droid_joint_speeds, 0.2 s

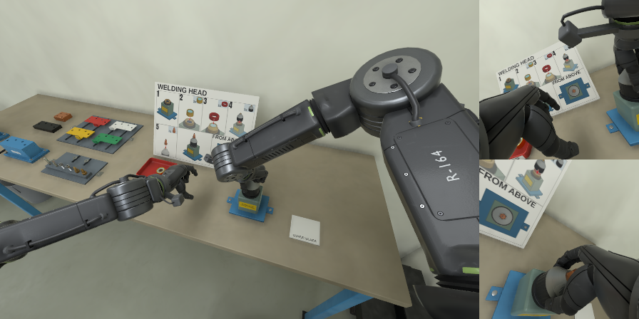R joints 108 11 -128 104 74 -80 142, 505 -78 123, 1 1 -100, 67 -74 0, 43, tips 8 11 104, 22 65 105, 7 69 106, -8 36 47, -18 35 43. L joints 58 54 -77 126 22 -51 80, 501 92 143, 20 -37 -91, -95 16 -28, 39, tips 13 -4 104, 13 -75 105, 6 -36 62, -8 -34 56, -18 -33 50. Torso joints 791. Base. Head -6 45. Camera 137 -6 603, 70 -8 -71, -11 -99 0

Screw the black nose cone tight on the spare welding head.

[0.13, -0.18, -0.18, -0.13, 0.32, 0.11, 0.16, 0.66, 0.005, -0.001, 0.001, 0.000, 0.000, 0.000, 0.000, 0.000, 0.000, 0.000, 0.000, 0.000, 0.000, 0.000, 0.000, 0.01, 0.00, 0.00, 0.00, 0.01, 0.00, 0.00, 0.52, 0.000, 0.000, 0.000, 0.000, 0.000, 0.000, 0.000, 0.000, 0.000, 0.000, 0.000, 0.000, 0.000, 0.000, 0.000, -0.003, 0.000, 0.000, 0.00, 0.00, 0.00]
